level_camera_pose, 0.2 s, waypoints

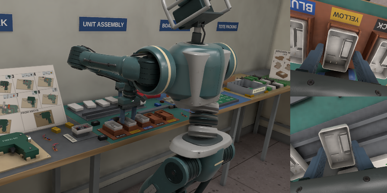R -69 573 1660, 0 100 0, -80 0 -60, 49. L -34 573 1391, 0 100 1, -73 1 -68, 58. Base. Camera 618, 3 30 95, 100 -9 0
R483643665500600500420500440049 L491643598500600501427501432058 B500500500

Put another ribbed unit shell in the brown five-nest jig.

R483638665500600500420500440043 L490638597500600501426501432058
